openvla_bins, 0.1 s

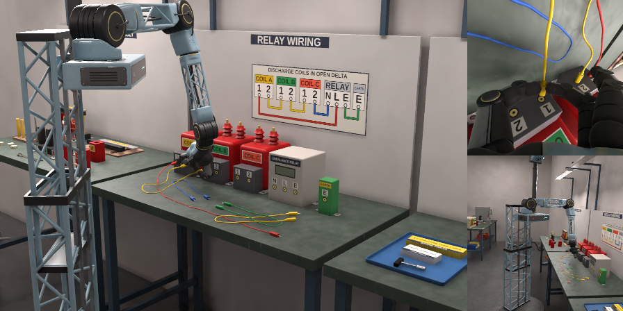R -160 71 2589, -17 62 77, -67 -65 37, 6, tips 0 -19 157, 30 93 177, 0 10 160, -30 93 177. Base. Camera 763, 0 -97 -24

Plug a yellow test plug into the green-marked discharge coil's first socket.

130 128 130 127 127 129 0 128 128 128 128 128 128 128 129 128 128 128 128 128 128 128
